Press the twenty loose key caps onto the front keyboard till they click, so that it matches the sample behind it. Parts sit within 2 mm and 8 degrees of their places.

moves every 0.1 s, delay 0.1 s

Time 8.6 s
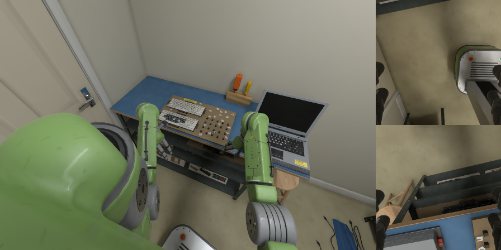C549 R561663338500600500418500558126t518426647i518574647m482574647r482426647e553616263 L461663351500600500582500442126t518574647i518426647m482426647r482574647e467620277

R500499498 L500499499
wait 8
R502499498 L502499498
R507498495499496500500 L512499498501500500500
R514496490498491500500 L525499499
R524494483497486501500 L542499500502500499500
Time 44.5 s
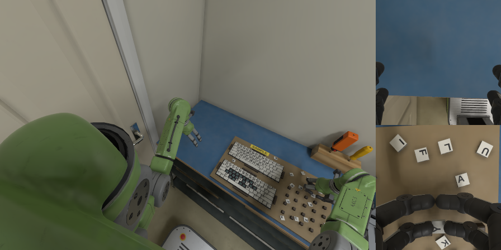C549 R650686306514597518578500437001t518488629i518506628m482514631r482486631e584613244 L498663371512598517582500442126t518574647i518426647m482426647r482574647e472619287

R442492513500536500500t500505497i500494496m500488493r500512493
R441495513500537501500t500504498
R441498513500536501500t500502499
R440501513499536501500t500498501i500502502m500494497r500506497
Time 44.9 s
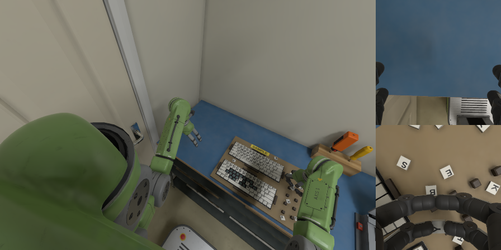C549 R628682311521597509537500407000t518491628i518504627m482514631r482486631e570617242 L499663371512598517582500442126t518574647i518426647m482426647r482574647e473619288

R439502513499537501500t500497502i500504503m500496498r500504498
R438503513500537500500
R438505513500536500500t500501500i500499499m500492496r500508496
R439509512500535501500t500504498i500494496m500489494r500512494
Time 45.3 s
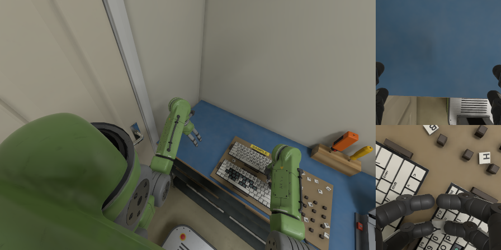C549 R602683316523597496483500401002t518489629i518506629m482514631r482486631e561619246 L498663371512598517582500442126t518574647i518426647m482426647r482574647e472619287

R451512509500528501500t500504497r500512493
R467513506500519501500
R483508502500510501500t500500499i500499500m500491495r500509495
Rt500497502i500504502m500496498r500504498
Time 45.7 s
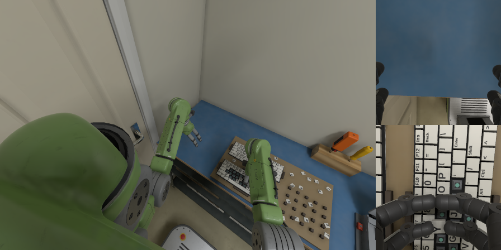C549 R581688320520597487444500417000t518491628i518503627m482514631r482486631e556620252 L499663371512598517582500442126t518574647i518426647m482426647r482574647e473619287

R500500498
hold
Rt500501499i500498499m500492496r500508496
Rt500504497i500494496m500489493r500512493
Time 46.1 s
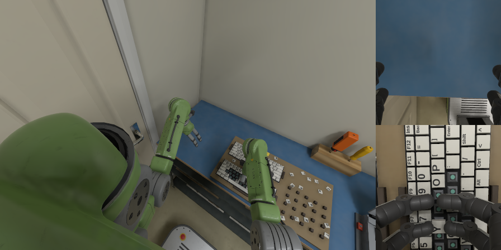C549 R579688320519597487442500419002t518488630i518507629m482514631r482486631e555620253 L498663371512598517582500442126t518574647i518426647m482426647r482574647e472619287

Rm500488493
R501499499i500496498
Rt500501500i500499500m500491495r500509494
Rt500497502i500504503m500496498r500504498
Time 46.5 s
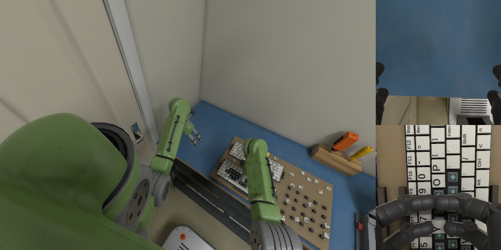C549 R579688320518597487442500418000t518491628i518503626m482514631r482486631e555620253 L498663371512598517582500442126t518574647i518426647m482426647r482574647e472619287

hold
hold
R499503498t500502499i500498499m500492496r500508496
R499506498t500504498i500495497m500490495r500510494
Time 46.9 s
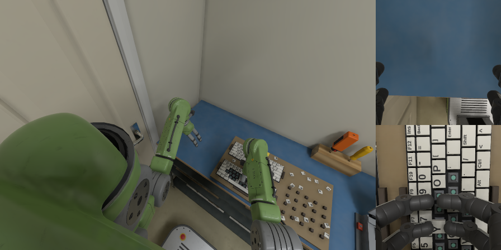C549 R579688320518597487442500418003t518488629i518507629m482514631r482486631e555620253 L498663371512598517582500442126t518574647i518426647m482426647r482574647e472619287

R500505498t500502499i500499498m500493496r500507496
R500502499t500497501i500506501m500498498r500502498
R500501499t500494502i500511503m500502499r500498499
Ri500510503m500503500
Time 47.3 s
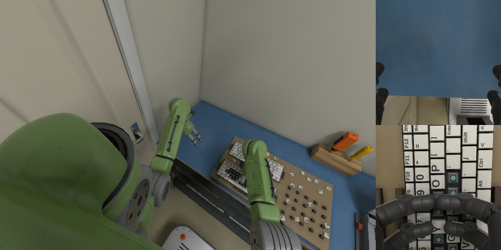C549 R579690320519597487442500418000t518490628i518506627m482514631r482486631e555621253 L498663371512598517582500442126t518574647i518426647m482426647r482574647e472619287

Rr500497500
Rr500498501
R500497499r500499500
R500495499t500504500i500497500m500497500r500503500
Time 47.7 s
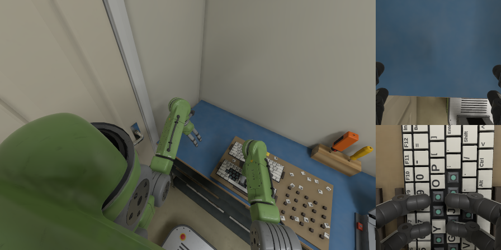C549 R579691320518597487442500418015t518485630i518515630m482516631r482484631e555621253 L498663371512598517582500442126t518574647i518426647m482426647r482574647e472619287

R500496498t500505500i500495500m500495500r500505500
Rm500495500r500505500
Rt500499500i500499500m500499500r500501500
R500502499t500501499i500497498m500496498r500504498
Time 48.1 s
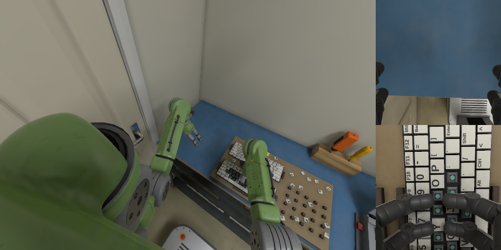C549 R579689320518597487442500418007t518489630i518512630m482512631r482487631e555621252 L498663371512598517582500442126t518574647i518426647m482426647r482574647e472619287

R500504499t500500501i500499500m500498500r500502500
R500506498t500501500i500498499m500497499r500502499
R500507498t500503499i500494498m500494498r500506498
R500510497t500506496i500490495m500491495r500509495
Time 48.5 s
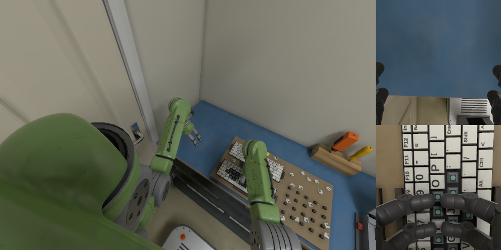C549 R579691320519597487442500418005t518489630i518510630m482510630r482490630e555621252 L498663371512598517582500442126t518574647i518426647m482426647r482574647e472619287

hold
Rt500499502i500504503m500504504r500496504
Rm500505505r500495505
Rt500498502m500506506r500494506
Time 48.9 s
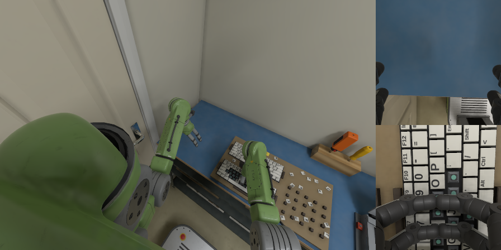C549 R579692321518598488442500418000t518492629i518505628m482506627r482494626e556622253 L499663371512598517582500442126t518574647i518426647m482426647r482574647e473620288

Rm500506507r500493507
Rm500507507
Rm500508507r500492507
Rr500491507
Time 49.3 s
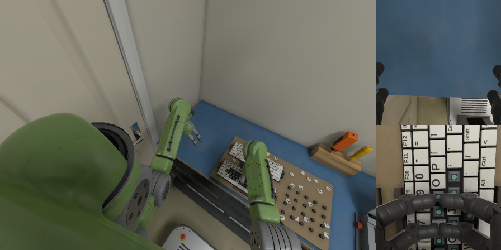C549 R579692321518598488442501418003t518490631i518509631m482507628r482493628e556622253 L499663371512598517582500442126t518574647i518426647m482426647r482574647e473619288

R500508496m500509507r500491507
R500506496m500510507r500490507
R500498496m500510508r500490508
R502489496498499499500t500498500i500503500m500513507r500487507
R512485496499493499500t500492500i500508500m500517504r500482504
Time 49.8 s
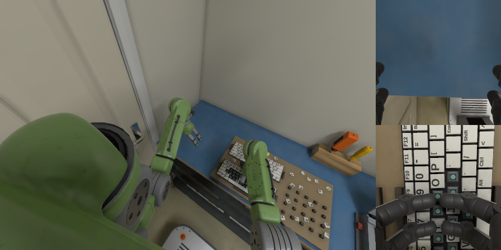C549 R579691321518598488442500418003t518490631i518509631m482510632r482490632e555621253 L499663371512598517582500442126t518574647i518426647m482426647r482574647e473619288

R523483497500485499500t500490500i500511500m500511498r500488498
R538485497500474500500m500503496r500497496
R551488496500466500500i500505500m500497496r500503496
R556492496500462500500m500496497r500504497e517493493
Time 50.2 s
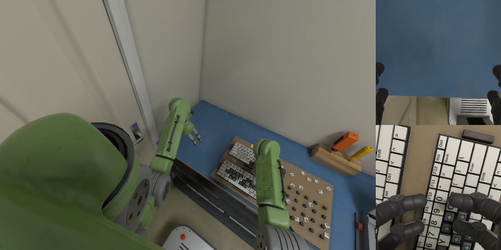C549 R592684320521598493469500405023t518480631i518520631m482524633r482476633e558619250 L498663371512598517582500442126t518574647i518426647m482426647r482574647e473619287

R556495497500461499500e518494494
R555498497500461499500e520496496
R553502496500461499500r500501500e522498497
R553503497501461499500e525496500
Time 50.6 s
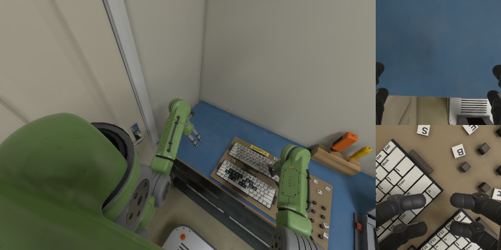C549 R613684319522598503519499402025t518480631i518521631m482521631r482479631e566618247 L498664371512598517582500442126t518574647i518426647m482426647r482574647e472620287

R550506497501463500500e527494503
R539510496501470500500e524495504
R527511497501479499500
R513507498501489499500
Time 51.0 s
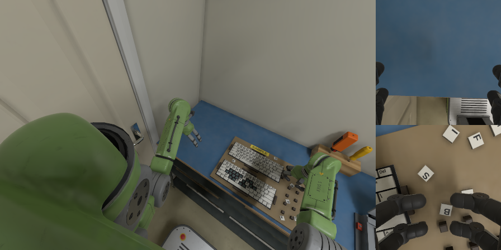C549 R635687318516598515569500427025t518480631i518521631m482521631r482479631e576615248 L498663371512598517582500442126t518574647i518426647m482426647r482574647e472620287

R503502499
hold
hold
hold
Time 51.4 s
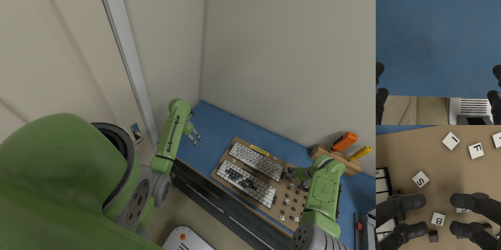C549 R637688318516597516573500432025t518480631i518521631m482521631r482479631e579615249 L498663371512598517582500442126t518574647i518426647m482426647r482574647e472620287

hold
hold
R499500500
hold
hold
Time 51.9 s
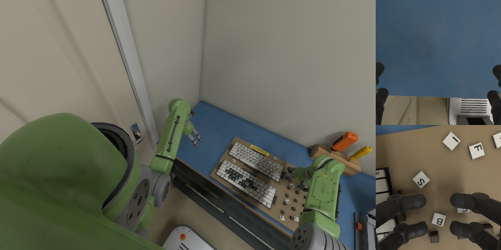C549 R637688318516597516573500432025t518480631i518521631m482521631r482479631e579615249 L498663371512598517582500442126t518574647i518426647m482426647r482574647e472620287

hold
R500505498
R500510498
R500510499
R500507499t500502500i500497500m500497500r500503500
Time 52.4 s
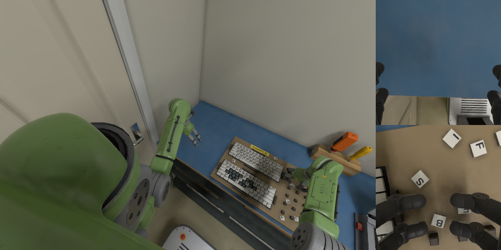C549 R637691318516597516573500431025t518480631i518521631m482521631r482479631e579616249 L498663371512598517582500442126t518574647i518426647m482426647r482574647e472620287

R500504499t500505500i500495500m500495500r500505500
Ri500495500m500495500r500505500
Rt500504500i500495500m500495500r500505500
Rt500503500i500495500m500495500r500505500
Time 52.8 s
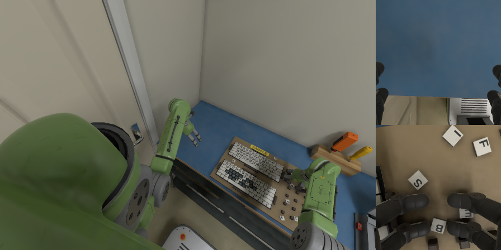C549 R637693318516597516573500431017t518484631i518517631m482517631r482483631e579617249 L498663371512598517582500442126t518574647i518426647m482426647r482574647e472620287

Ri500495500m500495500r500505500
Rt500503500i500495500m500498500r500502500
Rt500504500m500500499r500500499
Rt500499500i500499500m500498499r500502499
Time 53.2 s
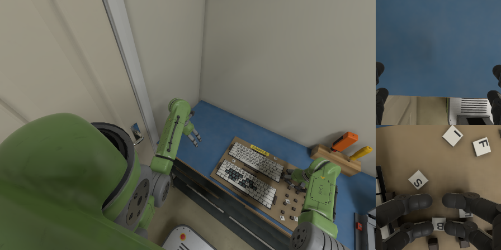C549 R637693318516597516573500431008t518487631i518511631m482514631r482486632e579617249 L498663371512598517582500442126t518574647i518426647m482426647r482574647e472620287

Rt500500498i500497497m500494497r500506497
Rt500502498i500494496m500491496r500509496
R499499499t500505497i500491495m500488494r500512494
R499497499
